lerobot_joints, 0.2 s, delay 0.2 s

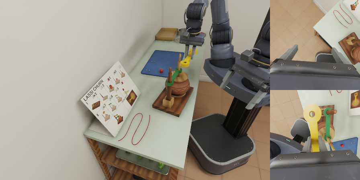R joints -39 24 -8 95 -15 73 -3, 403 -45 363, 0 0 -100, 65 -76 0, 21. L joints -12 1 -16 104 -21 54 2, 447 309 383, 34 0 -94, 0 -100 0, 110. Torso joints 567. Base. Camera 889 613 781, -19 -76 -63, -95 31 -9
{"right_j1.pos": -39.1, "right_j2.pos": 23.7, "right_j3.pos": -7.6, "right_j4.pos": 94.8, "right_j5.pos": -14.6, "right_j6.pos": 73.1, "right_j7.pos": -2.6, "right_grip.pos": 19, "left_j1.pos": -12.3, "left_j2.pos": 1.3, "left_j3.pos": -16.2, "left_j4.pos": 103.6, "left_j5.pos": -21.2, "left_j6.pos": 54.5, "left_j7.pos": 1.7, "left_grip.pos": 100, "t1.pos": 566.9, "forward.pos": 0.0, "left.pos": 0.0, "turn_left.pos": 0.0}

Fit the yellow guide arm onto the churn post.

{"right_j1.pos": -36.7, "right_j2.pos": 23.7, "right_j3.pos": -8.3, "right_j4.pos": 93.7, "right_j5.pos": -14.9, "right_j6.pos": 73.2, "right_j7.pos": -5.7, "right_grip.pos": 0, "left_j1.pos": -12.3, "left_j2.pos": 1.3, "left_j3.pos": -16.2, "left_j4.pos": 103.6, "left_j5.pos": -21.2, "left_j6.pos": 54.5, "left_j7.pos": 1.7, "left_grip.pos": 100, "t1.pos": 566.9, "forward.pos": 0.1, "left.pos": 0.0, "turn_left.pos": 0.0}
